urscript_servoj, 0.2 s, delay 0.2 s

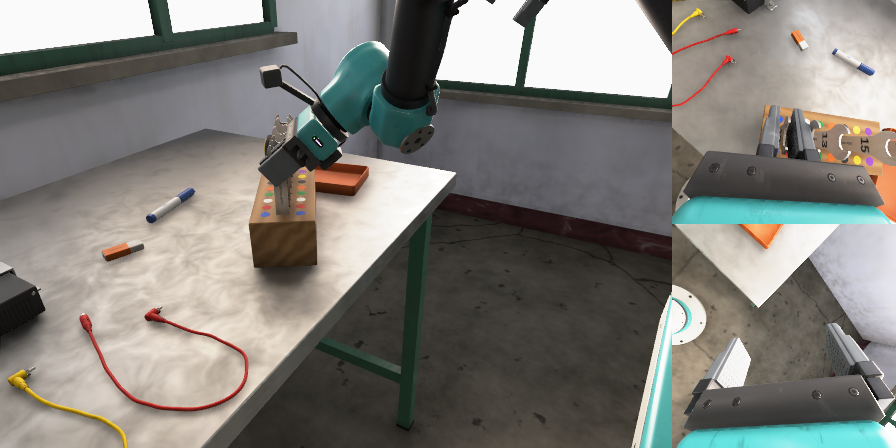R joints 10 6 96 -1 49 97, 554 -456 346, 48 21 -85, 83 -42 36, 94. L joints -22 40 116 -95 60 -43, 667 104 153, 58 50 -64, 65 -76 0, 13. Camera 209 534 393, 55 -69 -47, -79 -61 -2
servoj([0.1748, 0.1092, 1.6718, -0.0099, 0.8483, 1.7006]) # right
rq_move(0) # right
servoj([-0.3893, 0.6968, 2.0271, -1.6603, 1.0411, -0.7559]) # left
rq_move(219) # left

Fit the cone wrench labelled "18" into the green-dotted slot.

servoj([-0.3888, 0.6965, 2.0279, -1.6619, 1.0408, -0.7544]) # left
rq_move(254) # left
